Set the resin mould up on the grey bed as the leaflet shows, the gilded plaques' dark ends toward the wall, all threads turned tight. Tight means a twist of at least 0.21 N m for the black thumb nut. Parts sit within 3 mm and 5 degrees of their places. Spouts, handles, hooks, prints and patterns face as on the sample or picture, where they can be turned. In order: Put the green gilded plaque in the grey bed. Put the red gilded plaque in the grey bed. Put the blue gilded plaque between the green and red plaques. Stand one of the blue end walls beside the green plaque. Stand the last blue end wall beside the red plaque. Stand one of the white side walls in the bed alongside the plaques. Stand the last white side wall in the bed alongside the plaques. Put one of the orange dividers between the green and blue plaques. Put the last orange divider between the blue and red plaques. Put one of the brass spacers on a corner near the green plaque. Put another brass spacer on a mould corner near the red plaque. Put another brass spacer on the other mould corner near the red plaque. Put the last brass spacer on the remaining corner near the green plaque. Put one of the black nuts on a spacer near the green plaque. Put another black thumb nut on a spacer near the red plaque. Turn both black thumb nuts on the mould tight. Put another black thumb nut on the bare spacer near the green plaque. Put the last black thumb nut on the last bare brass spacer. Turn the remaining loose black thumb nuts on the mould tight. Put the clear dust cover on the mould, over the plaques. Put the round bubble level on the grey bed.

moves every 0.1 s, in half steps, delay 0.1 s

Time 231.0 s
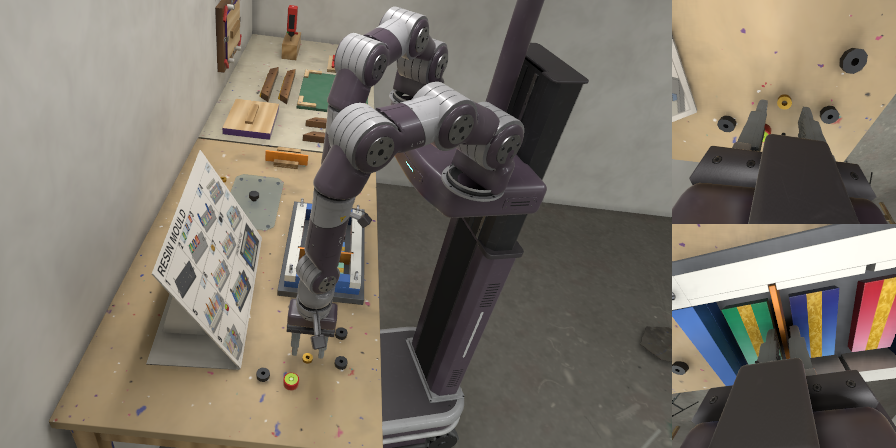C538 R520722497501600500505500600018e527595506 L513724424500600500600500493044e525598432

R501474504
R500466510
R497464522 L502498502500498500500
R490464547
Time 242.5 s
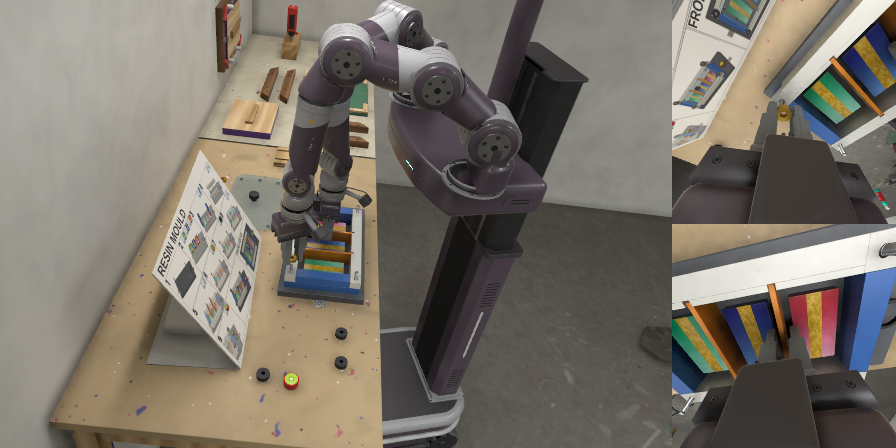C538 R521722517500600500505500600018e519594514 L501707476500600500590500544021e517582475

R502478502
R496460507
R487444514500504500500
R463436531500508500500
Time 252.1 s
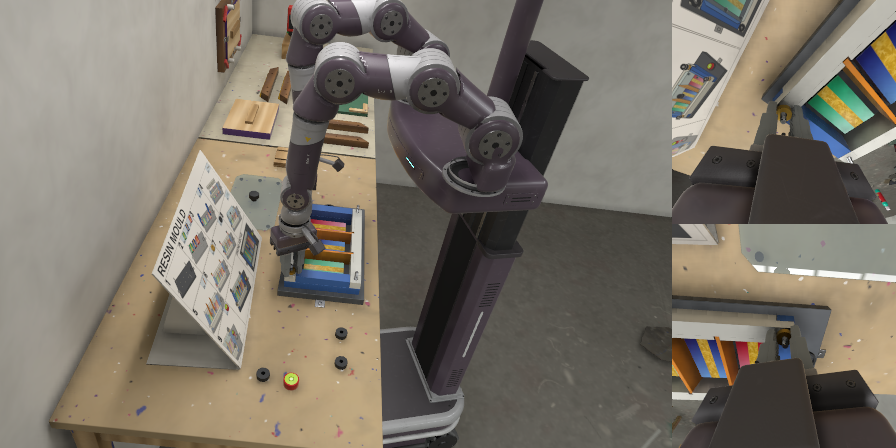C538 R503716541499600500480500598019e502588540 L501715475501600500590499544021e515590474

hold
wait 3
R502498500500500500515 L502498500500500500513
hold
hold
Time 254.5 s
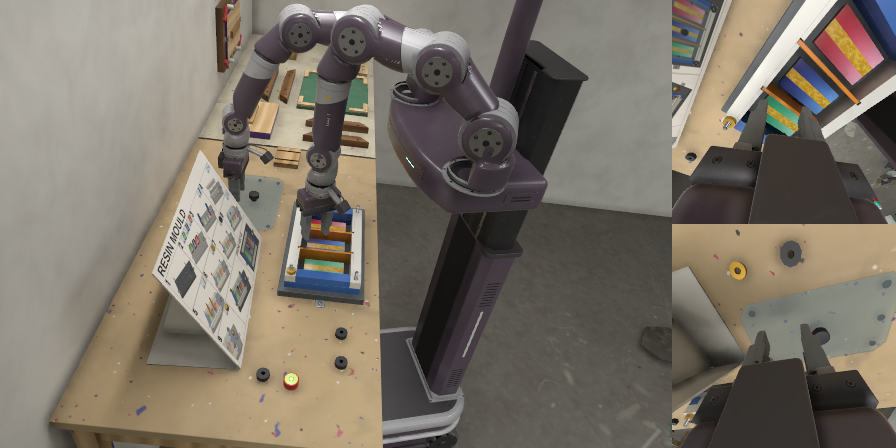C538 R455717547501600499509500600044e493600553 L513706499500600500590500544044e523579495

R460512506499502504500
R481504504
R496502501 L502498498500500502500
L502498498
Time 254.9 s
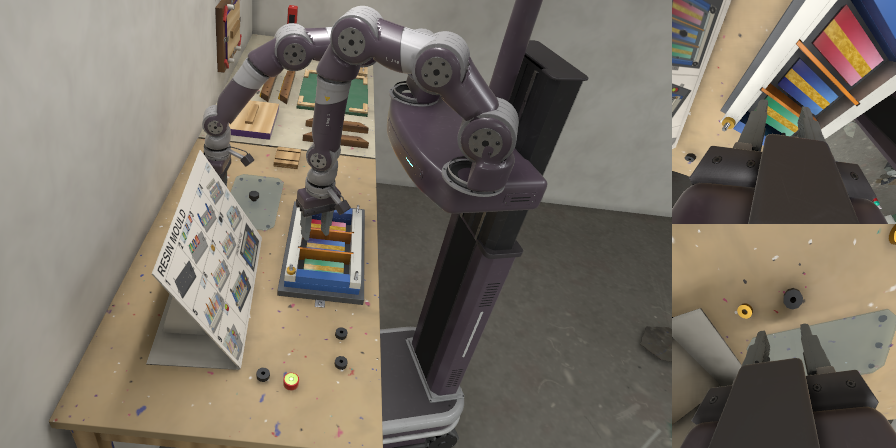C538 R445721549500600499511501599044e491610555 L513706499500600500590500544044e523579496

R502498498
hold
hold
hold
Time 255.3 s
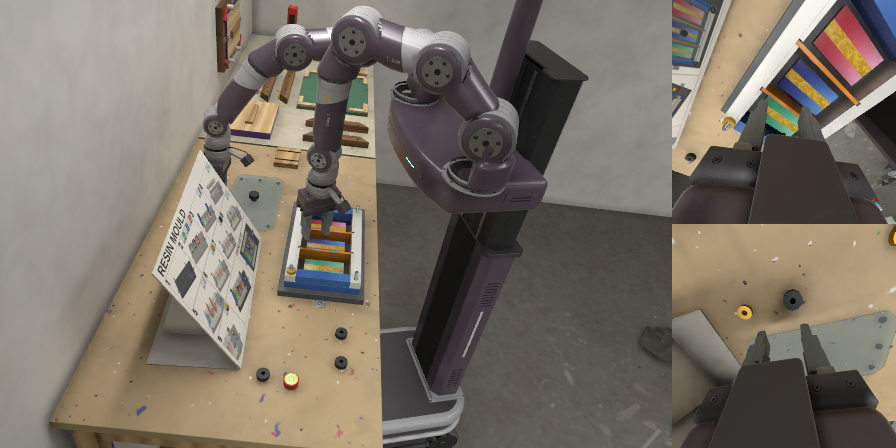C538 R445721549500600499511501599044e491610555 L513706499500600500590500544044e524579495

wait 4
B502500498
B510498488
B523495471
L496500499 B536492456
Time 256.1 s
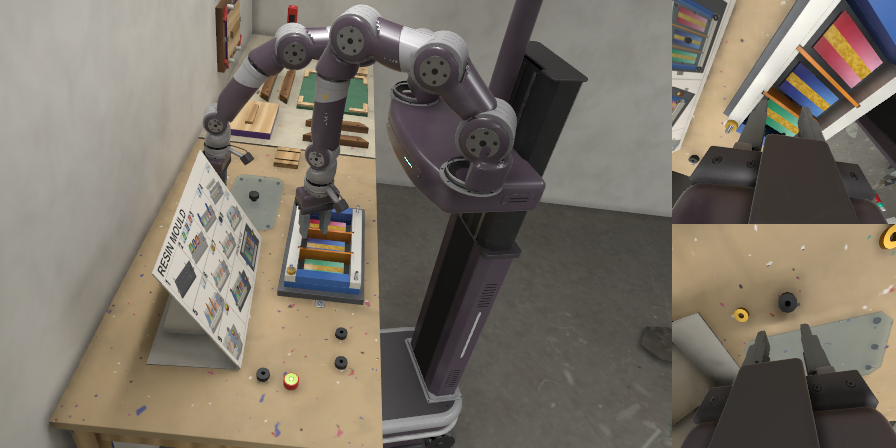C538 R444720553499600499513501599044e490610557 L511705501499600500591501542044e522579496

R491506502500500498500 B545491446
B547490443
B543490447
B535492457
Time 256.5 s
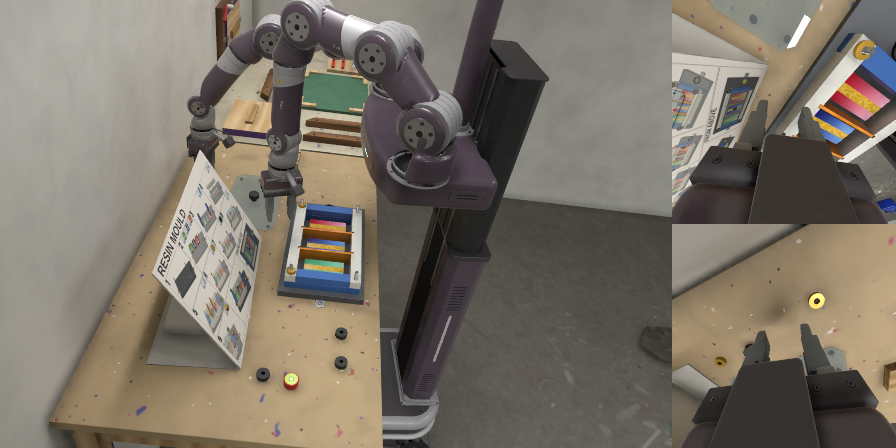C538 R429722578500600500529500596044e478611573 L487706515500600500596500527044e500579508

R513490499 B522496473
hold
hold
hold
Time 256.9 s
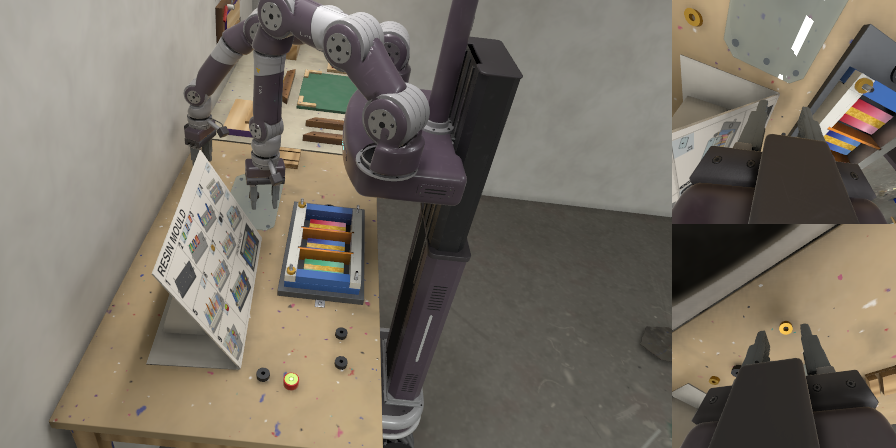C538 R426721589500600499536501593044e473609583 L480705523500600500598500520044e489579517

hold
hold
hold
hold
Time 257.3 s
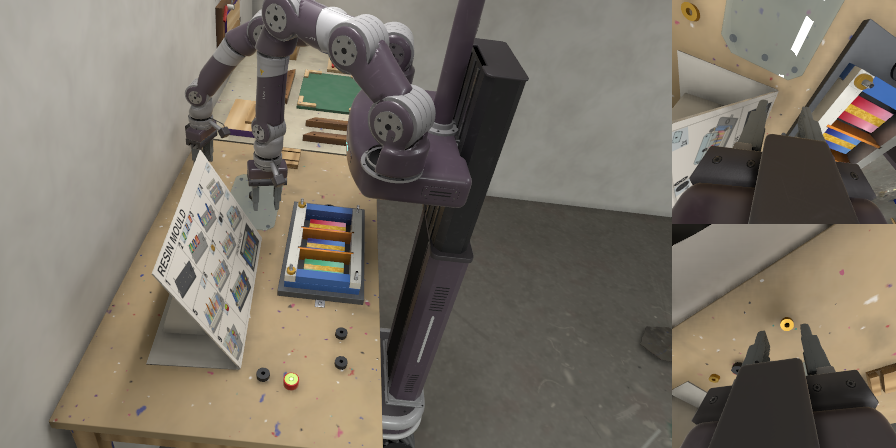C538 R426721588500600500535500594044e473611582 L480706522500600500598500521044e489579517

hold
R507504497 L502498509500494500500
R508514500 L495500522500488500500
R508520502500502500500 L479504541500478500500
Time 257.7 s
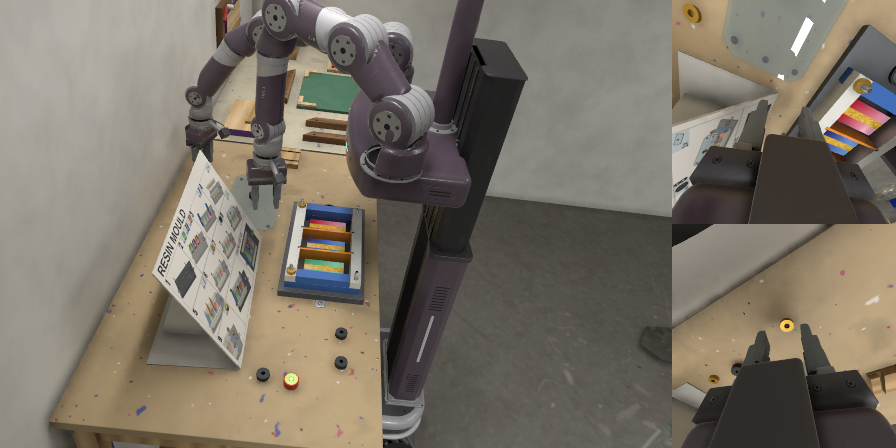C538 R427722588500600500535500594044e473611583 L480706524500600500597500524044e490579517

R507518504 L461508557500466500500
R506510501502502500500 L436514562502456500500
L416520558502452500500
L404526537502448500500
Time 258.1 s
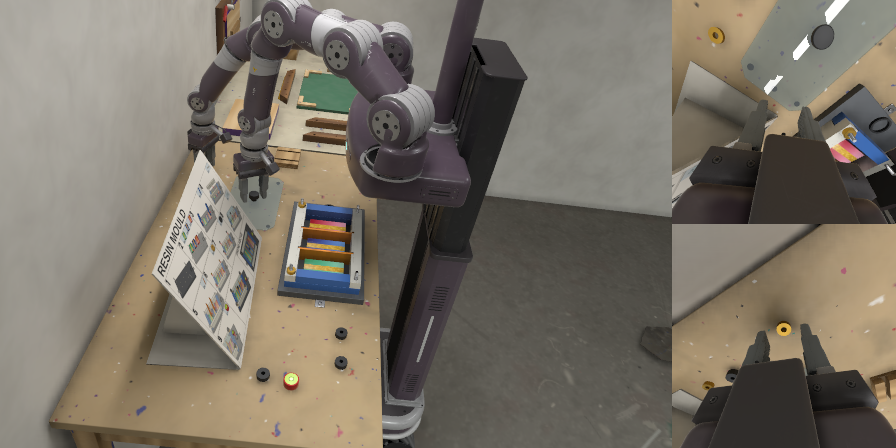C538 R428725589500600500537500593044e473614583 L468708536500600500587500549044e489584521

L399530515502446500500
L395534494502444500500
L402536479502442502500
L427538476502448502500
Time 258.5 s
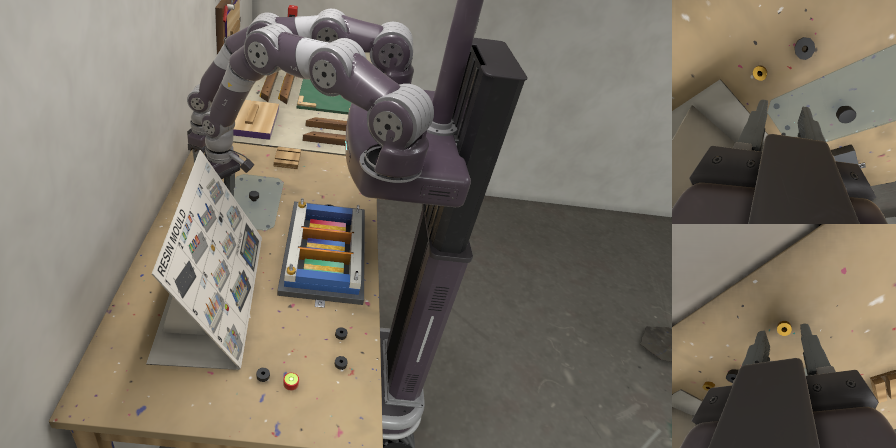C538 R428725589500600500537500593044e473614583 L446716539501600500560500580044e481599519

L455536480502458502500
L480530490500474502500
L493524494
hold
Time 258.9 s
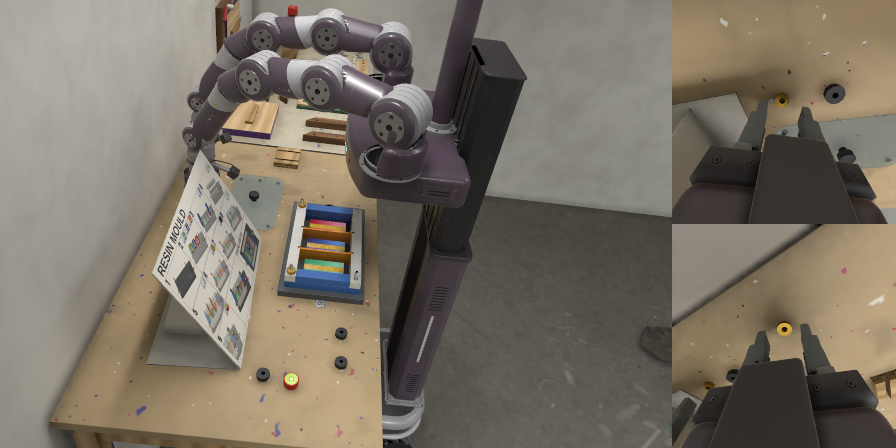C538 R428725589500600500537500593044e473614583 L437723536500600500537500593044e477612515

L503502497
hold
hold
R502508498 L498508498502500500500
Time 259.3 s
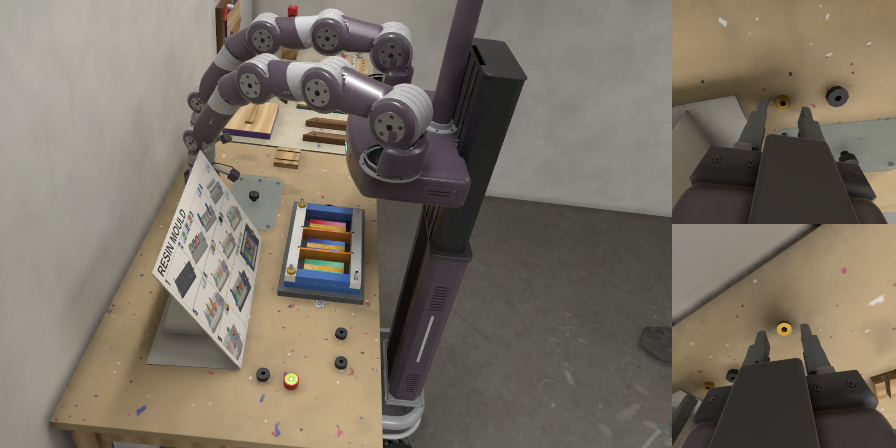C538 R428725589500600500537500593044e473614583 L437725536500600500537500593044e477614515

R502520498498500500500 L496518499
R502524498 L497522497
R502522498 L498520498
R502516498 L502514498
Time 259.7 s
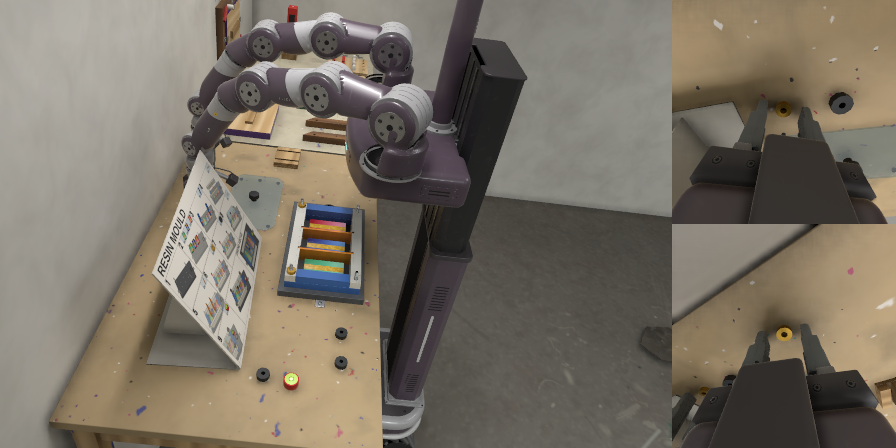C538 R428730589500600499537500593044e473618583 L436729536500600500537500593044e477618514

R500508498 L502508498
R502502498
L502500498
R502498498500500500460 L502500498500500500460
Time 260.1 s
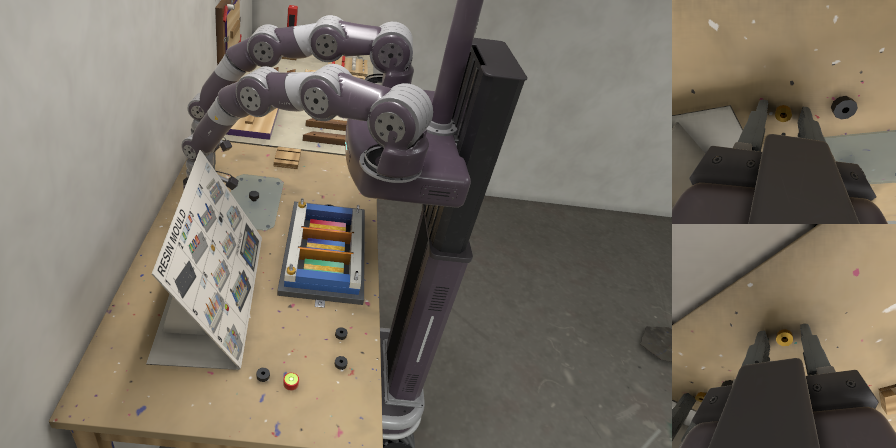C538 R428732589500600499537500593044e474621583 L436731536500600500537500593044e477621514

R502498498500500500460 L502498498500500500460
R502498498500500500464 L502498498500500500460
L502498498502500500479
R502496498 L502496498
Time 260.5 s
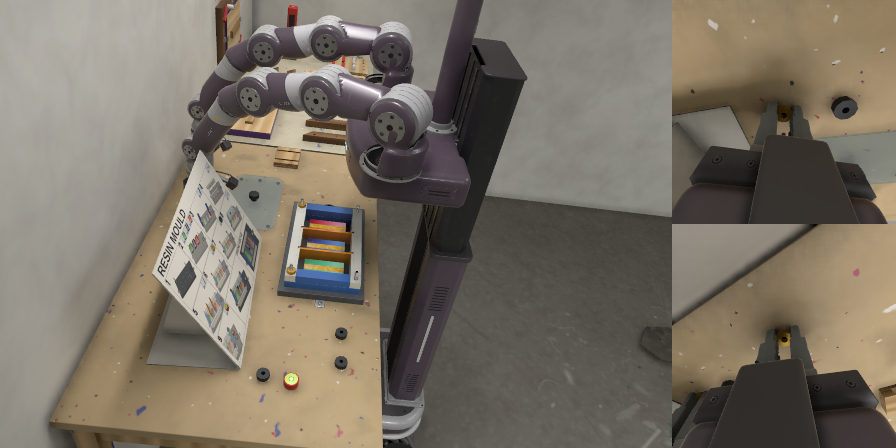C538 R428732589500600499537501593019e474621583 L436731536500600500537500593020e477621514

R502486498 L502488498
R504476499 L504476499
R513464505502498500500 L514462501500504500500
R526452514 L530454502498508500500
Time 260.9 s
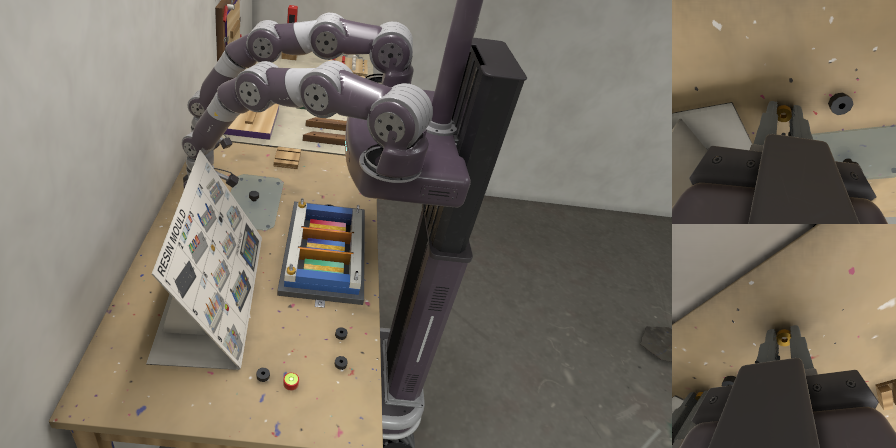C538 R428729589500600500537500593019e473618583 L437728536500600501537499593020e477618514

R545440528500496500500 L552444507498512500500
R559434539498494500500 L573438512500514500500
R570432546 L586434516500514500500
R575434549500496498500 L591436515498514498500
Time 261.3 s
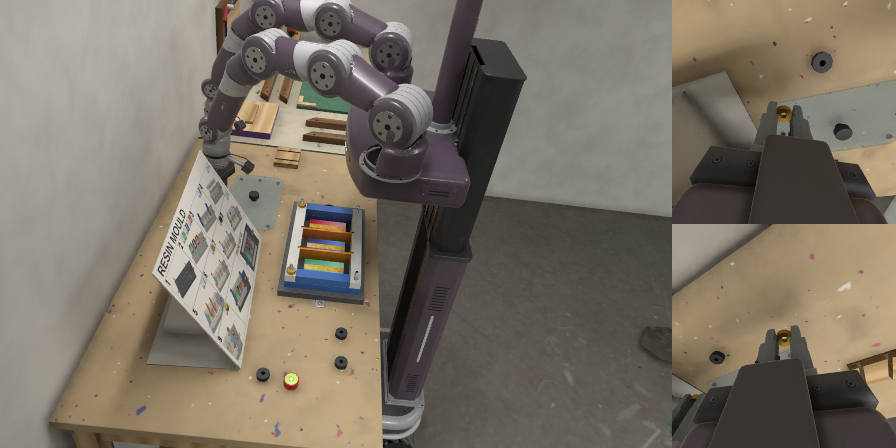C538 R438716596499600499534501594019e475601588 L449715538499600501546500589020e480601518

R566442543500494498500 L579444513498514498500
R552454534 L564456508500510498500
R536470524501498496500 L546470504500506498500
R521482515 L528482502500504498500
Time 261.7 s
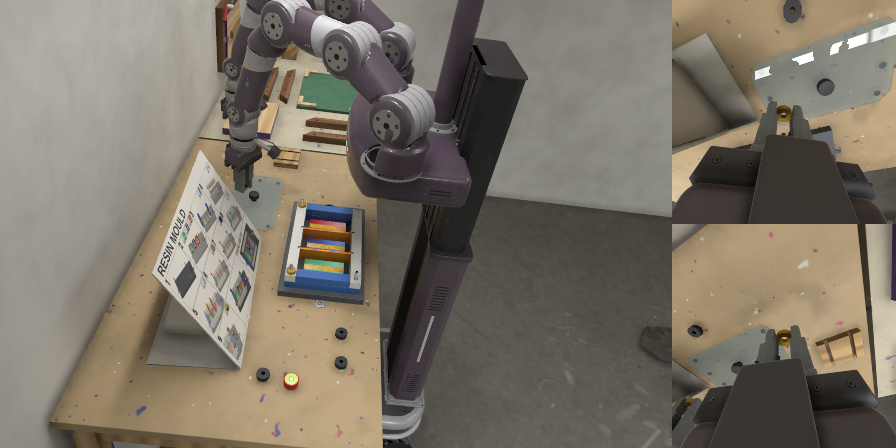C538 R451705605499600499531501595019e481585595 L464704541499600501553500585020e488585522

R511490506 L512492501
L504496499
hold
hold
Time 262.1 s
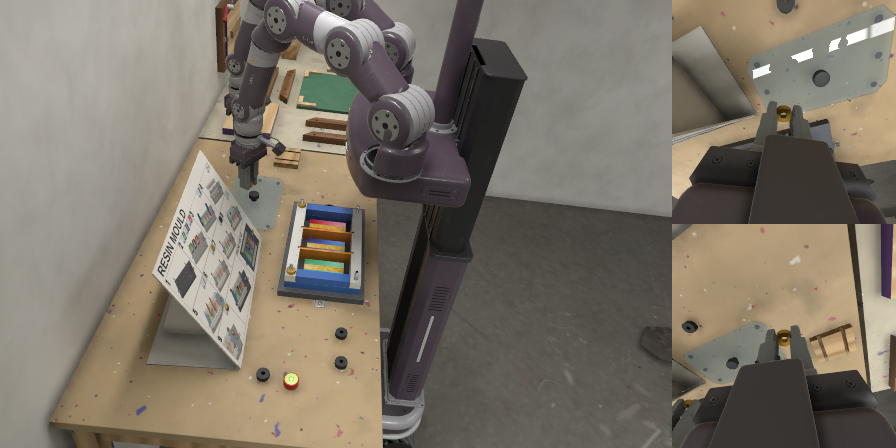C538 R452704607501600499531500595019e483583596 L467703541500600501554499584020e490583522

hold
hold
hold
R503498497
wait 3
B499501499
B494506497
B488512494
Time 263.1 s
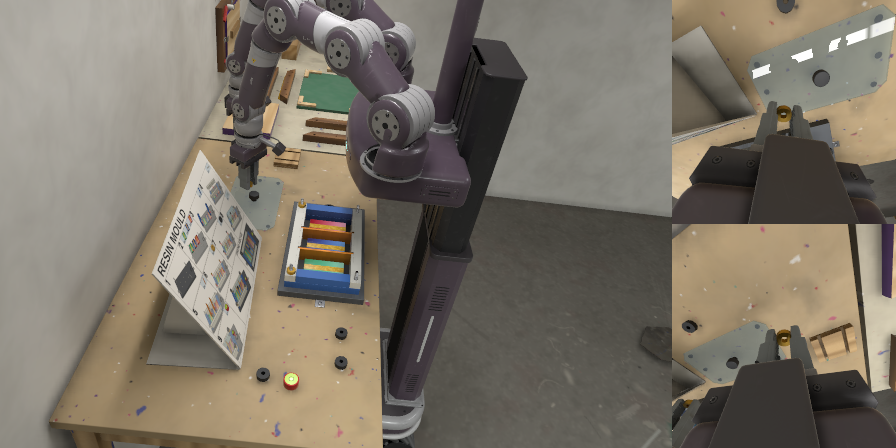C538 R453704606501600499531500595019e483583596 L467703541500600501554499584020e490582522

R505494495502498502500 B481519491
B475525488
B470530485
B466535483
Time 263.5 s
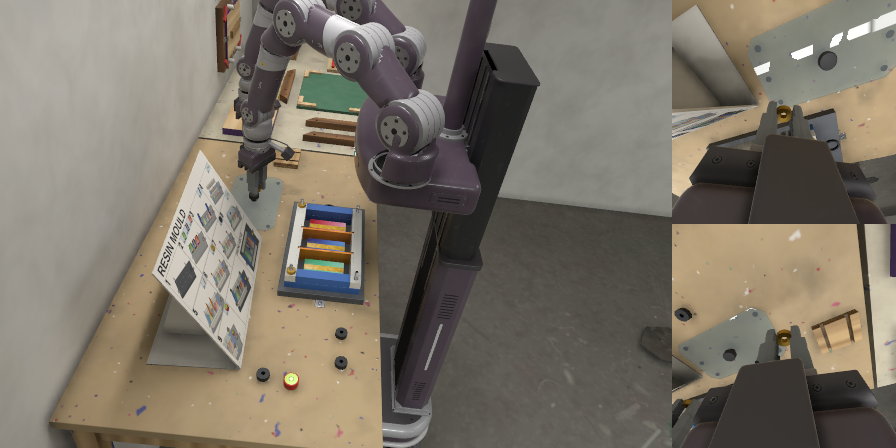C538 R462704601500600500533500595019e492582590 L474703536500600501556499583020e498582516

B461540481
B458543479
B455546477
B453548476
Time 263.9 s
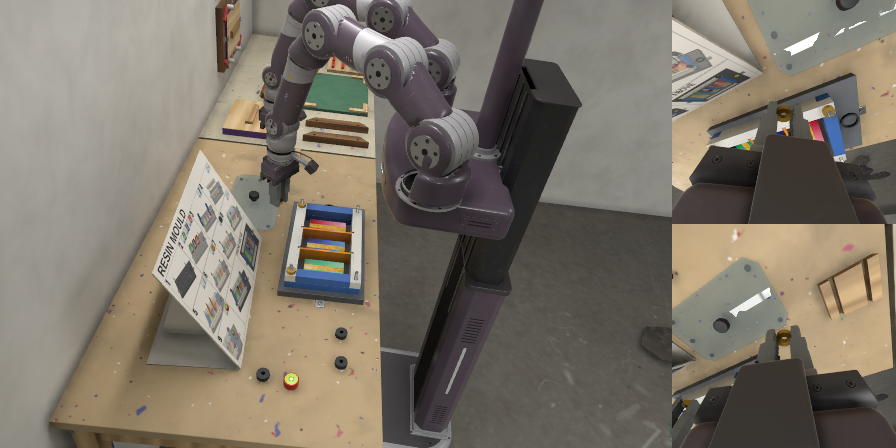C538 R482704589500600500538500593019e512583576 L491703523500600501561499579020e513582502

B452549476
B452550476
B453549476
B455547477
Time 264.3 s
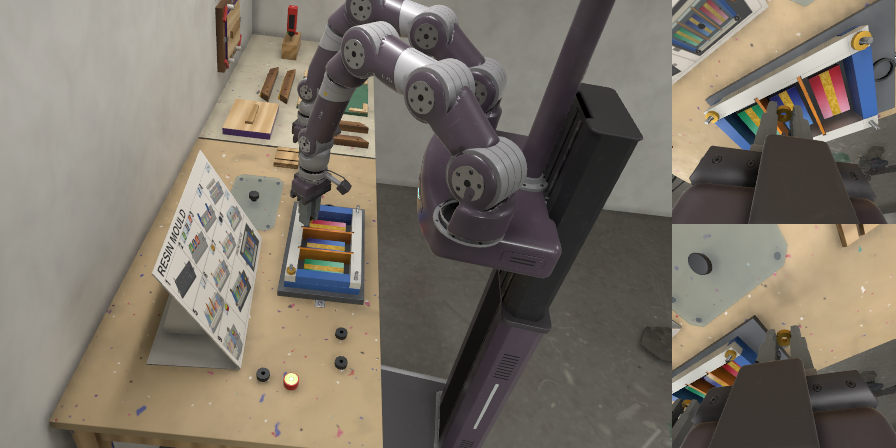C538 R507703572500600500545500589019e535583557 L511703506500600501567499574020e531582483

R500498498 B456545478
B459542479
B463538481
B468533484
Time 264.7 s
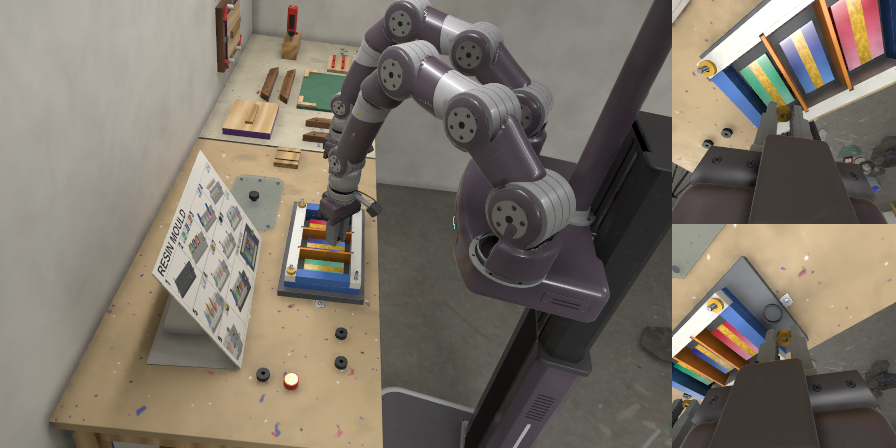C538 R528703555500600500551500586019e555583538 L527703488500600501572499570020e546583465

B473528487
L500500500 B478522489
B484516492
B490509495
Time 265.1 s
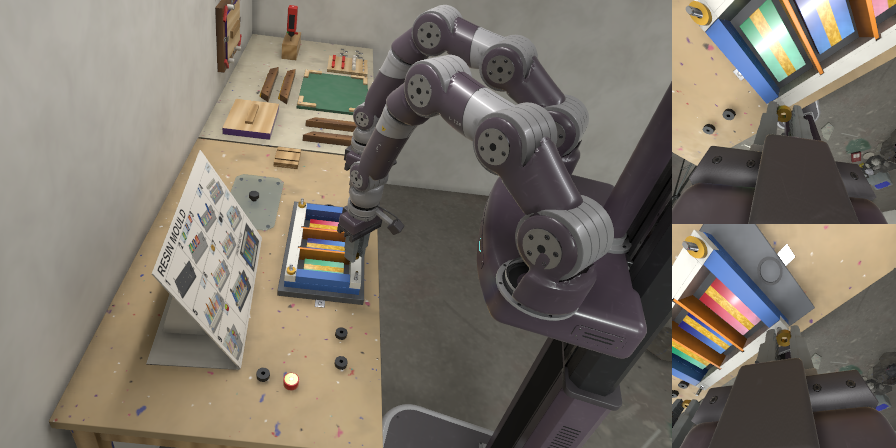C538 R541703543500600500554500584019e567583525 L537703476500600501575499567020e555583452

hold
hold
hold
hold
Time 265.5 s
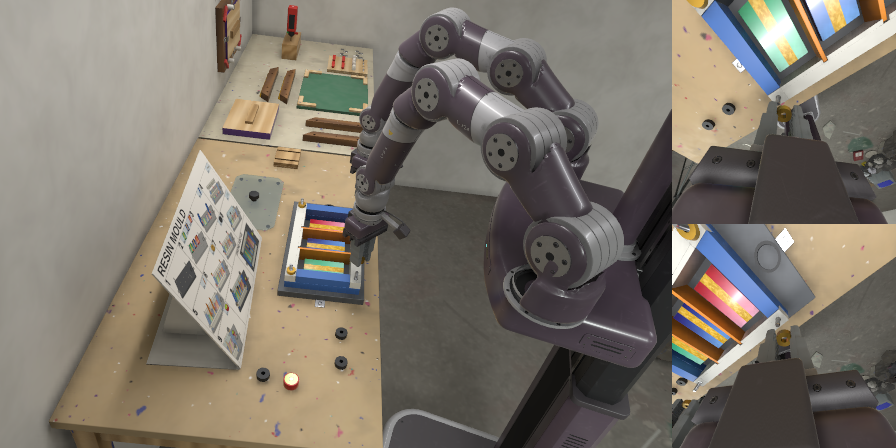C538 R544703541500600500555500584019e570583523 L539703474500600501575499566020e557583450

hold
R504496493 L504498493
R500508492 L500508490
R496520489 L499518487
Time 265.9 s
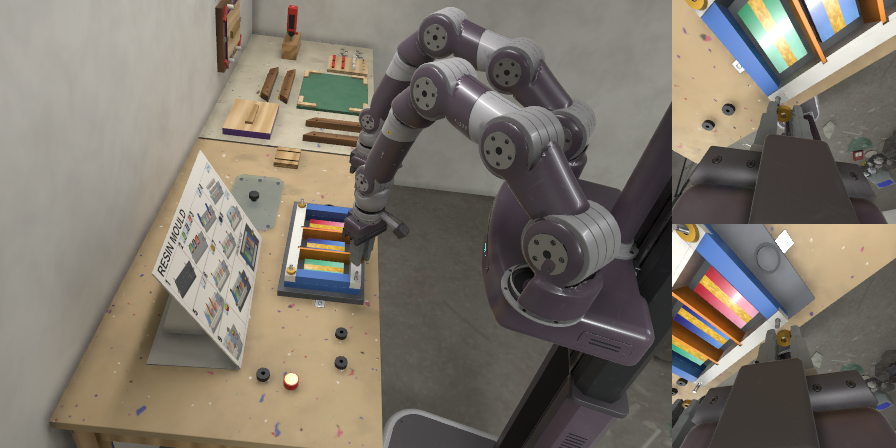C538 R544703541500600500555500583019e570583523 L539703474500600501575499566020e557582450

R495524487 L497524485500500502500
R495522485 L497522485
R498510489 L501510488
L503502495500500500500
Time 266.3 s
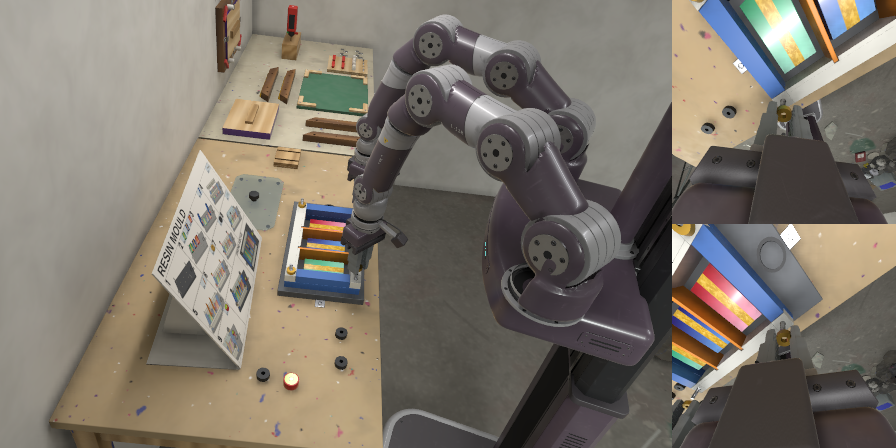C538 R542709538500600500555500583019e568587522 L539708472500600500575500566020e555586450

L503498497
hold
L500498498
R498502500 L500502500498500500500
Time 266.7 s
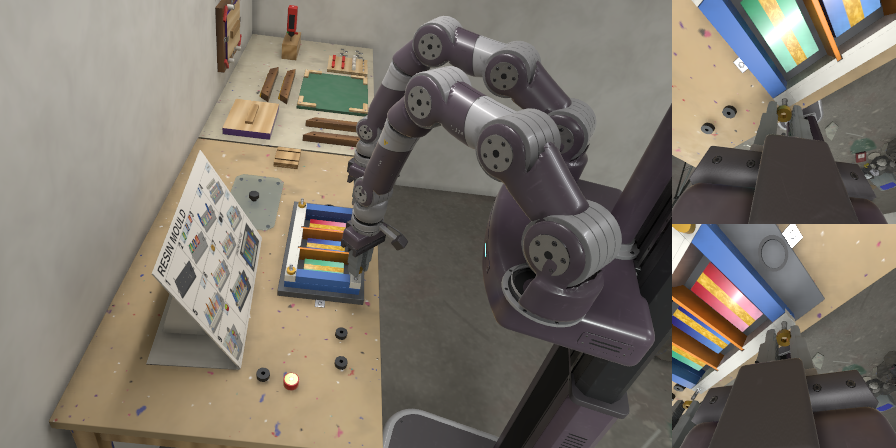C538 R543709538500600500555500584019e568587522 L539708471500600500575500566020e555586450

R498504502 L500504502
R500504500
R502504498 L500500498
R502504498 L501502496
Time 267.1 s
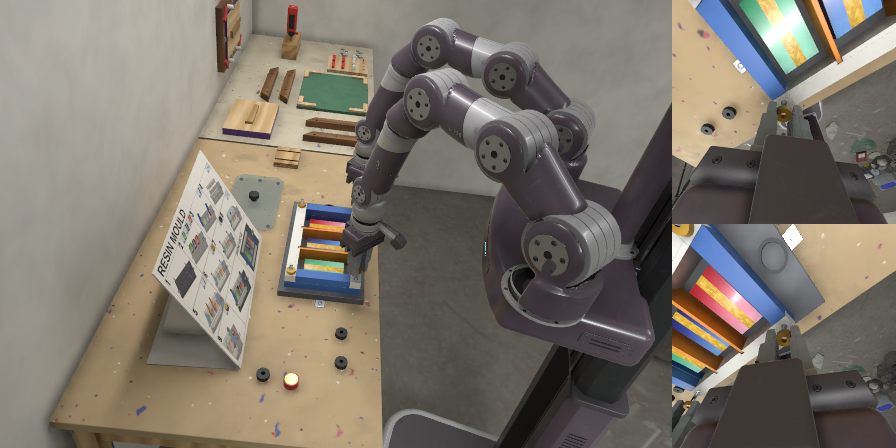C538 R542710539500600500555500584019e567588522 L539709472500600499575501566020e555587450

R500504498 L501504496
R500506498 L502506498
R500508498 L502510498
R500508498 L500510498
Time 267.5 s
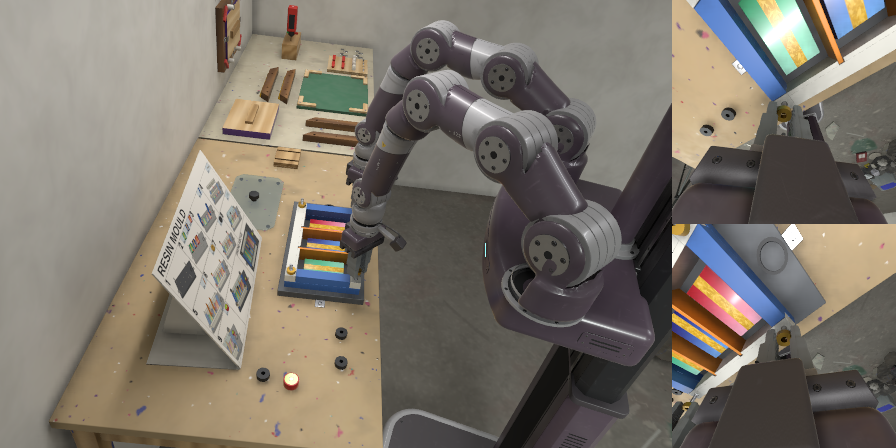C538 R542712539500600500555500584019e567590522 L539710472500600499575501566020e555588451

R501508496 L500508498
R501508496 L500508498
R502510498 L503510497
R502510498 L503510497
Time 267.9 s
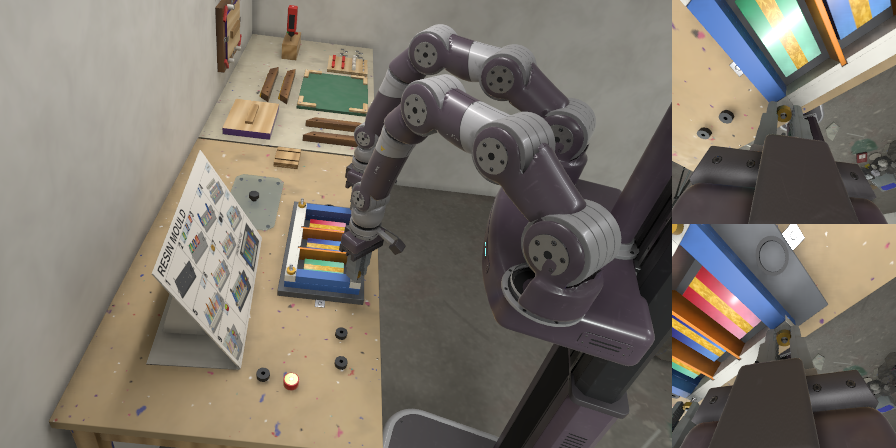C538 R542714539500600500555500583019e566592522 L539713472500600499575501566020e554591451

R500508498 L500510498
R500508498502500502500 L500510498
hold
R503500497500500500500
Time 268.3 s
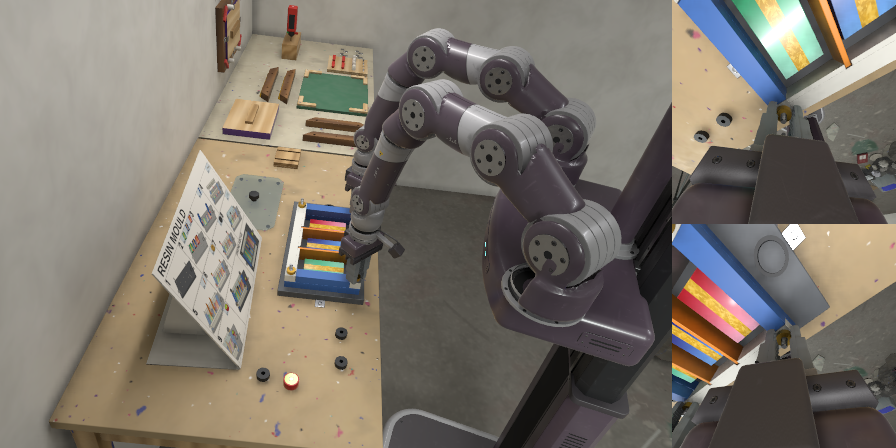C538 R542717539499600500555500584019e566594523 L539715472500600499575501566020e554593452

hold
L500500498
R500500498500500500515 L500500498500500500514
hold
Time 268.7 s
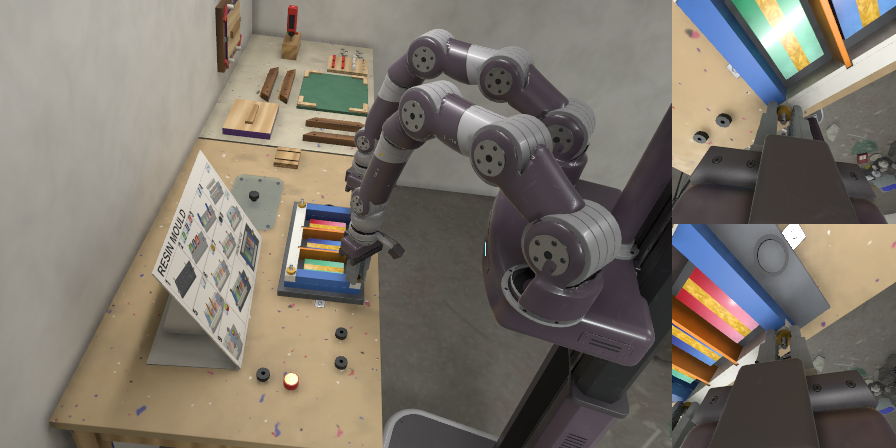C538 R542717539499600500555500584019e566594523 L539715472500600499575500566020e554593452

hold
hold
hold
R500490498 L500490498
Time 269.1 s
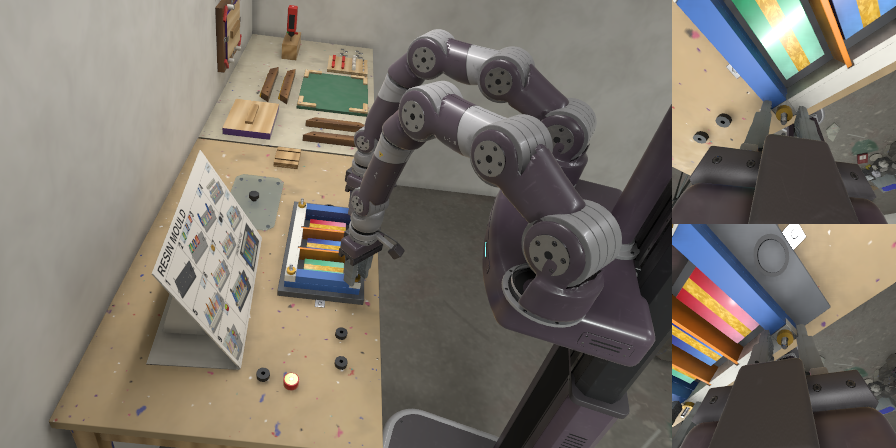C538 R542717539499600500555500584034e566594523 L539716472500600499575501566034e554593452

R500478498 L500478498
R501464494500494500500 L501466496500494500500
R502454490500484500500 L502458492500488500500
R498456469500466500500 L500460469500474500500
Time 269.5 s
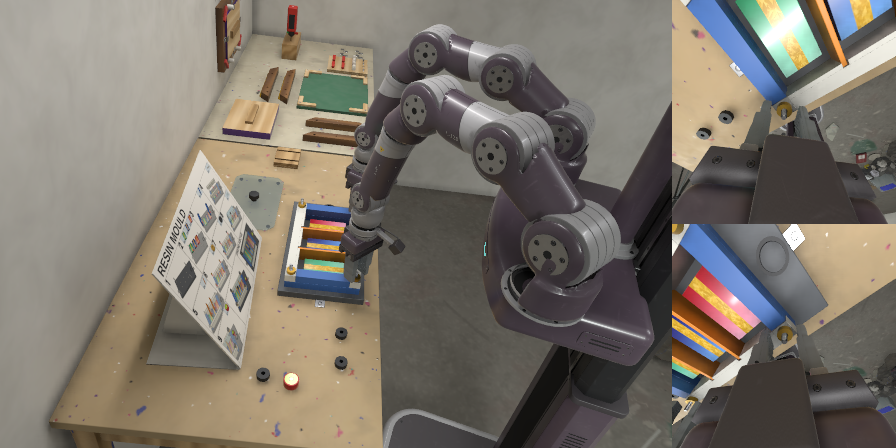C538 R542713538499600500554500584034e567591522 L538712472500600499574501567034e554590451

R495464440502448500500 L497466440500458500500
R491480408502438500500 L489480410500448500500
R486496384500436500515 L481498388500442500515
R484510374500436498500 L479520379500440500500
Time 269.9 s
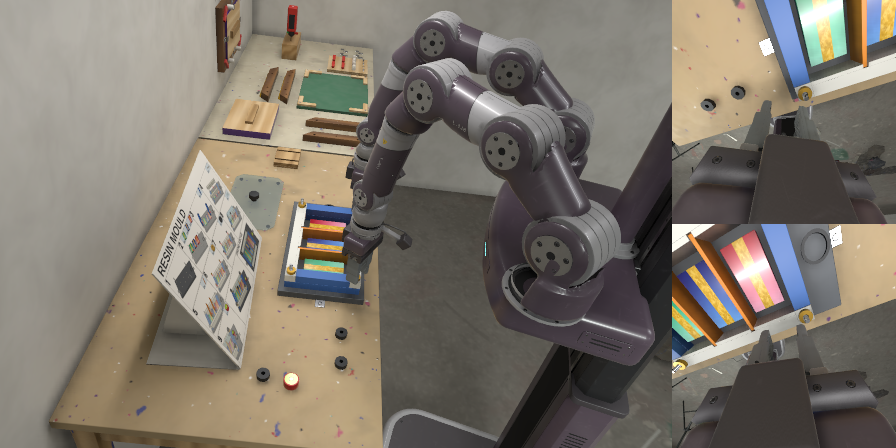C538 R541706527499600501521500598034e565583514 L537705460500600500552500585034e552581444

R486520372500436498500 L479538381500442500500
R488524385498440500500 L480548385500442500500
R490526402498450500500 L481550388500442500500
R493520429498464500500 L485546407500446502500
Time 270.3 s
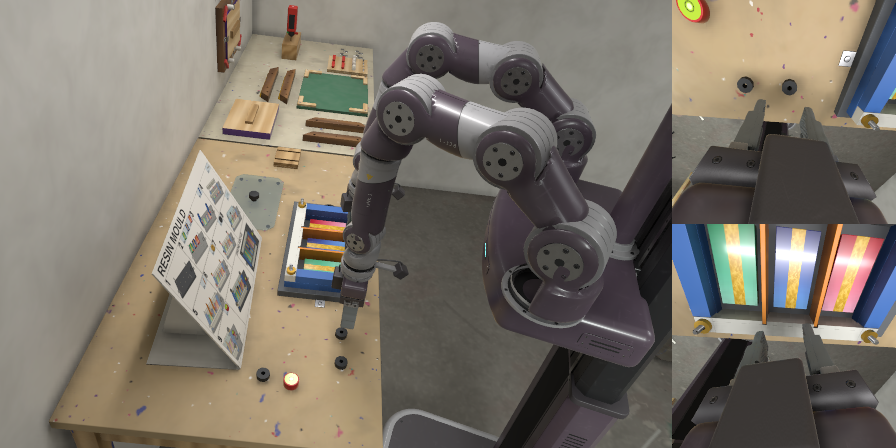C538 R538709500500600501474499597049e559584496 L533712435500600500510500599049e540585430

R496512454498476502500 L492544433500454502500
R499506477498488502500 L495538464500468502500
L501532488500486500500
R502500500 L502518498
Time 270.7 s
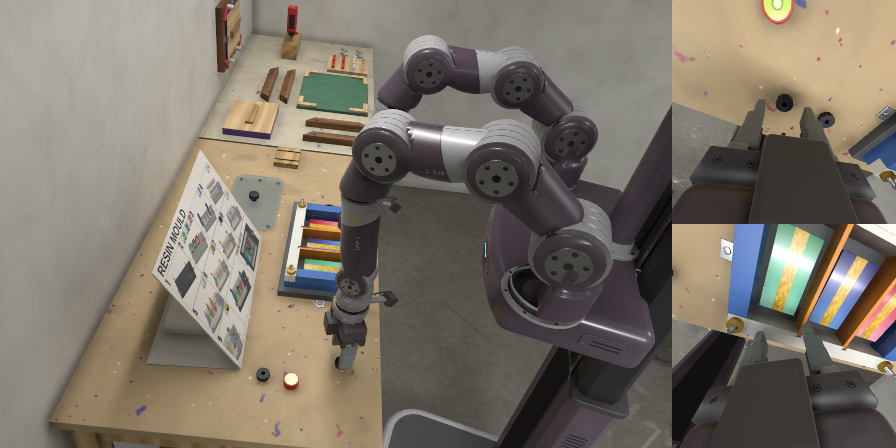C538 R536713489500600500455500589049e557587487 L530721420500600500476500597049e532594419

R502500500500500500500
L502498502500500502500
L502498500
hold
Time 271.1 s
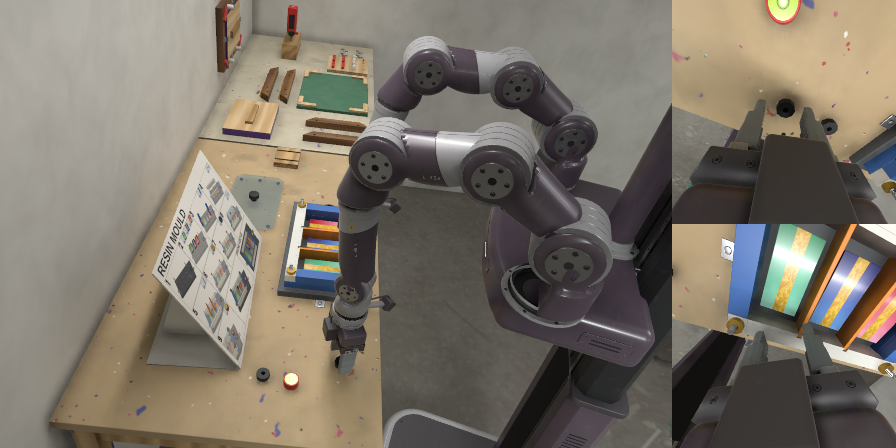C538 R536713489500600500455500589049e557587487 L530724420500600500475500597049e532597419

hold
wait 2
R502498502 L502498502
hold
hold
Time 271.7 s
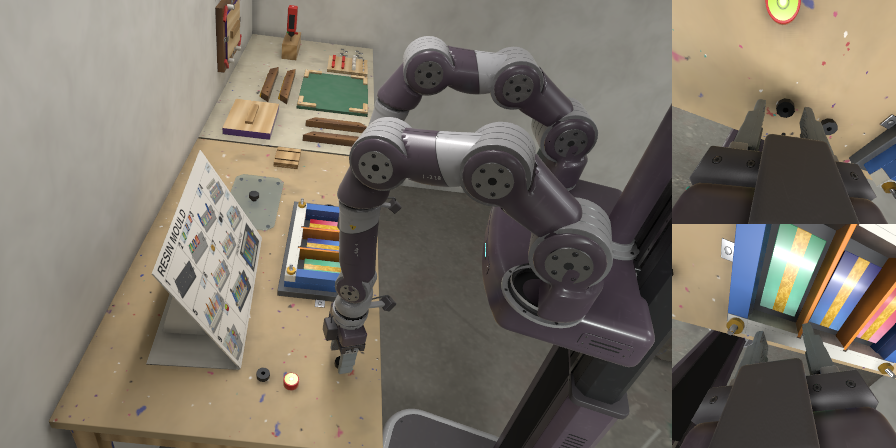C538 R536713489500600500455500589049e557587487 L530724420500600500475500597049e532597419

hold
L502500500500492500500
L502502502500482500500
R502500500 L503506503500470500500
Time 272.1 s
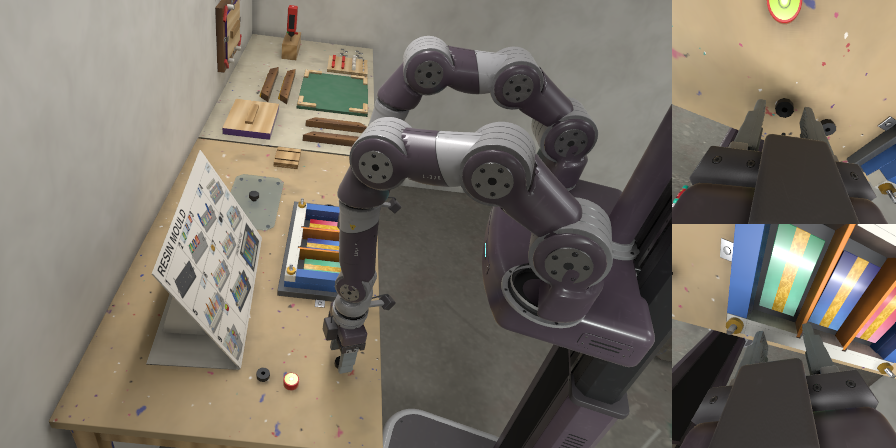C538 R536713489500600500455500589049e557587488 L530724420500600500471500596049e532597419

L503508503500462500500
R502498500 L503512503500470500500
L504518501500482500500
L502522498500492500500
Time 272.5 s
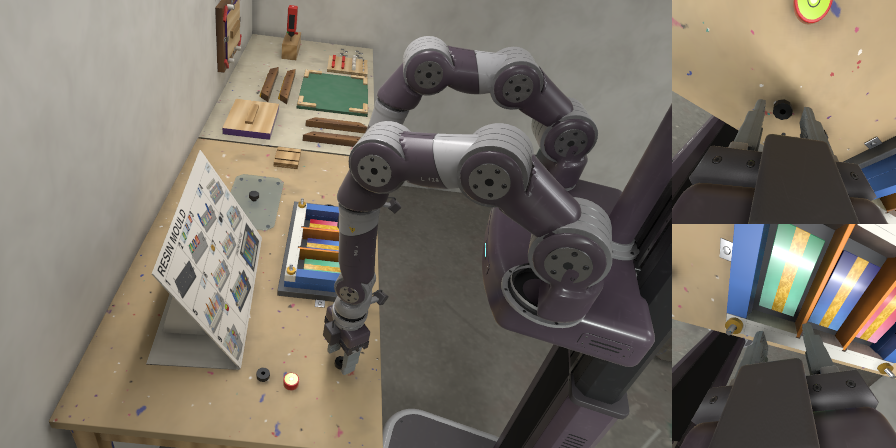C538 R536713490500600500455500589049e557588488 L531727421500600500450500587049e532599420

L502520498500498500460
L502512500500500500460
L502504500500500500462
hold
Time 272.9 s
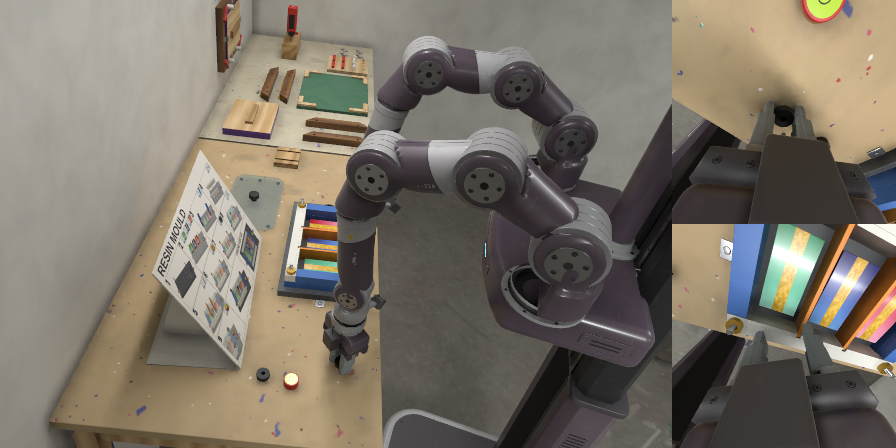C538 R536713490500600500455500589049e557588488 L531730421500600500448500585027e532603420

R500498498
R499490494500494500500
R497480483500488500500
R494468462500478500500
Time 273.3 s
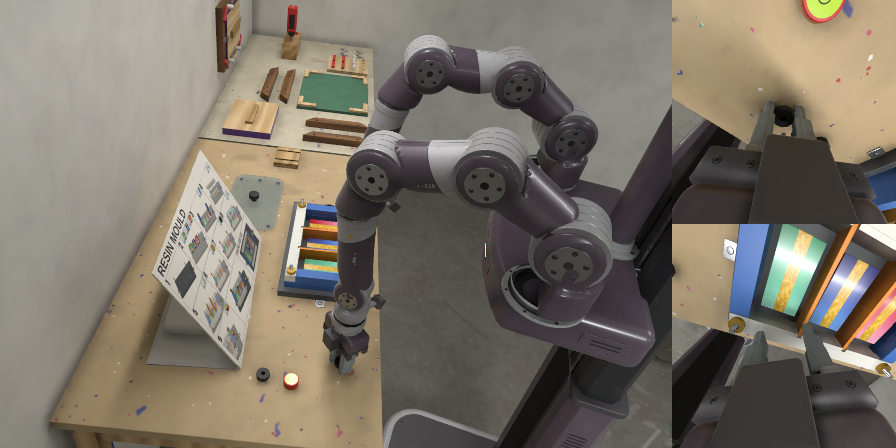C538 R536712489500600500452500588049e557587487 L531730421500600500448500585027e532603420

R490460441500466500500 L502498500
R491470416500454500500 L502486498
R492486396500446500500 L503470497
R491512388500442500500 L500444480
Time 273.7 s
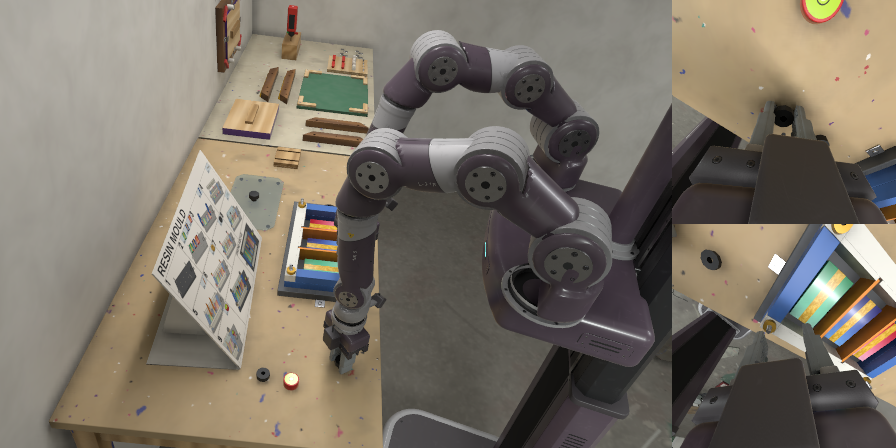C538 R534705474500600500430500571049e558581477 L531728421500600500448500585027e532602420

R491534388500440500500 L500424461
R492550392498438500500 L499418447500500500500
R491556400498440500500 L498424442
R492556423498446502500 L499444457
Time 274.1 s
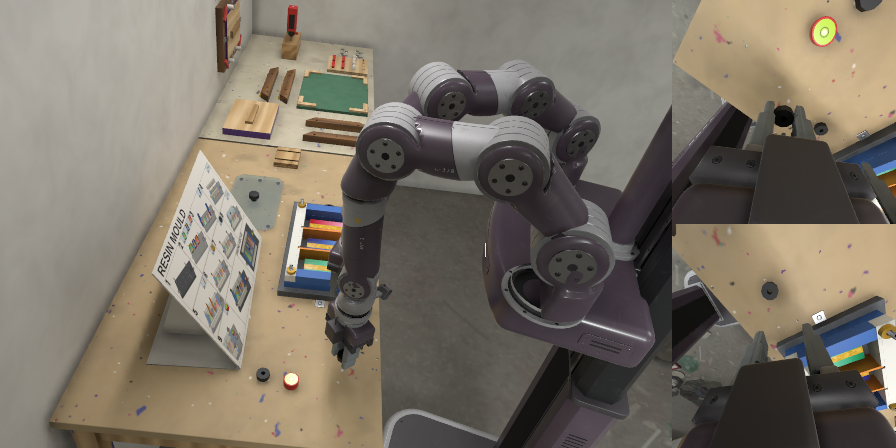C538 R532713450500600501405500533049e558589460 L530713412500600501448499585027e533588413

R497550448498456502500 L500464473
R500540473498474502500 L500482490
R501530494498490502500
R502516500
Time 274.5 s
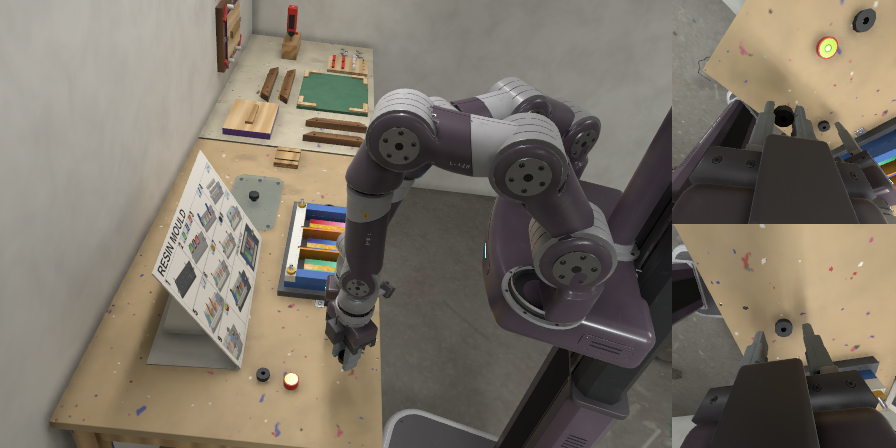C538 R531724440500600500400500506049e558601451 L530706407500600500448500585027e534579406

hold
R502498500500500500500
hold
hold
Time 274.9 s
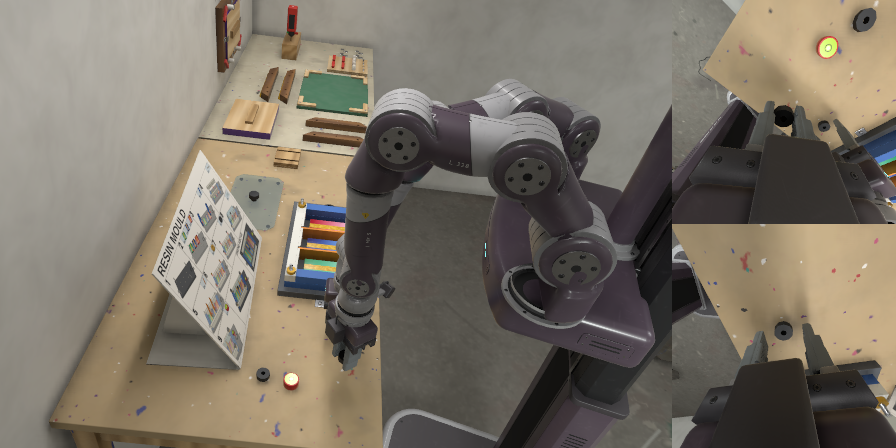C538 R531725440500600500400500506049e558603451 L530706407500600500448500585027e534579406

R503500503500494500500
R503502503500486500500
R503502503500472500500
R503504503500462500500
